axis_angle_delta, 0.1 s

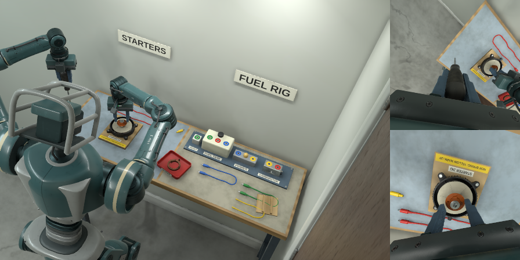R 500 35 81, 0 0 -100, -37 93 0, 42. L 442 256 279, -1 -2 -100, 40 -92 1, 29. Base. Camera -611 -584 1387, 66 16 -73, 32 -94 9

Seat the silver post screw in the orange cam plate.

right position: 0.0 0.0 1.0
left position: 0.0 0.0 0.0; gripper: 0.0
base: 0.0 0.0 0.0
